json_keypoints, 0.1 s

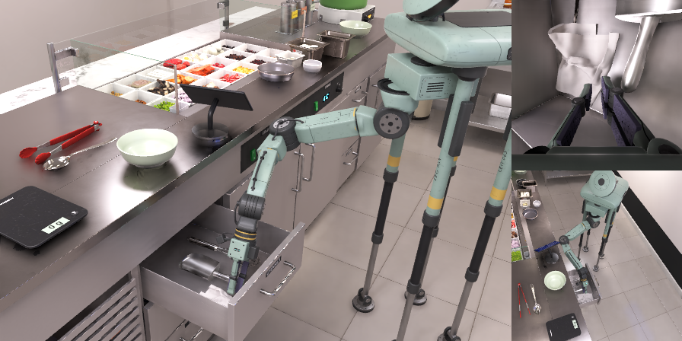R 785 218 583, 29 37 -88, -55 -69 -47, 16. Camera 1029 1302 1634, -23 -83 -50, -97 25 3
{"arm": {"points": [749.7, 173.4, 689.4, 794.7, 229.8, 591.9, 775.0, 205.3, 575.1]}}

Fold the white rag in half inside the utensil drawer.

{"arm": {"points": [751.6, 167.0, 710.2, 799.2, 223.6, 613.2, 773.1, 193.5, 593.0]}}
